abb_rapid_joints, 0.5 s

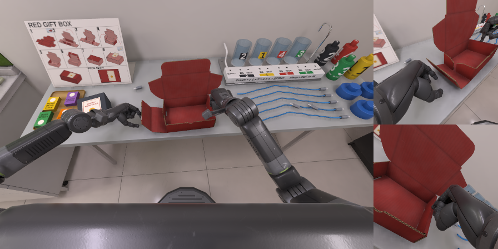R joints 16 21 -28 117 7 -67 26, 480 -110 938, 29 10 -95, 93 20 30, 0, tips 21 44 80, 17 51 126, 6 44 75, -10 40 66, -22 38 60. L joints 19 64 -42 108 79 -27 17, 418 212 909, -2 -55 -83, -96 24 -14, 17, tips 15 -25 124, 15 -69 125, 7 -43 74, -10 -40 66, -22 -39 59. Torso joints 378. Base. Head 0 58. Camera 59 2 1455, 53 0 -85, 0 -100 0
T_ROB_R: MoveAbsJ [15.6,21.2,-28.4,116.8,7.3,-67.4,26.3], vmax, fine, tool0;
T_ROB_R: g_MoveTo 0.0;
T_ROB_R: Set_thumb [20.9,44.3,80.4];
T_ROB_R: Set_index [16.6,51.4,125.6];
T_ROB_R: Set_middle [5.9,43.8,74.8];
T_ROB_R: Set_ring [-10.2,40.4,66.0];
T_ROB_R: Set_little [-21.8,38.5,59.7];
T_ROB_L: MoveAbsJ [18.8,63.8,-42.2,108.4,79.4,-27.0,16.6], vmax, fine, tool0;
T_ROB_L: g_MoveTo 16.6;
T_ROB_L: Set_thumb [15.1,-24.6,124.5];
T_ROB_L: Set_index [15.4,-69.1,125.3];
T_ROB_L: Set_middle [6.6,-43.3,74.3];
T_ROB_L: Set_ring [-9.6,-39.9,66.1];
T_ROB_L: Set_little [-21.7,-38.8,59.4];
Set_torso [377.5];
Set_base [0.0,0.0,0.0];
Set_head [0.0,58.0];

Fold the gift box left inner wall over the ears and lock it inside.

T_ROB_R: MoveAbsJ [15.4,21.2,-28.6,116.2,7.3,-67.4,26.3], vmax, fine, tool0;
T_ROB_R: Set_thumb [20.8,44.4,80.5];
T_ROB_R: Set_index [16.6,49.4,124.6];
T_ROB_R: Set_middle [5.9,43.7,74.8];
T_ROB_R: Set_ring [-10.3,40.4,65.9];
T_ROB_R: Set_little [-21.7,38.4,60.3];
T_ROB_L: MoveAbsJ [19.5,58.7,-43.2,107.9,70.8,-28.5,22.3], vmax, fine, tool0;
T_ROB_L: g_MoveTo 16.4;
T_ROB_L: Set_thumb [15.2,-24.5,124.5];
T_ROB_L: Set_index [15.3,-69.0,125.3];
T_ROB_L: Set_middle [6.6,-43.3,74.5];
T_ROB_L: Set_ring [-9.6,-39.9,65.5];
T_ROB_L: Set_little [-21.5,-39.0,59.1];
Set_base [0.1,0.0,0.0];
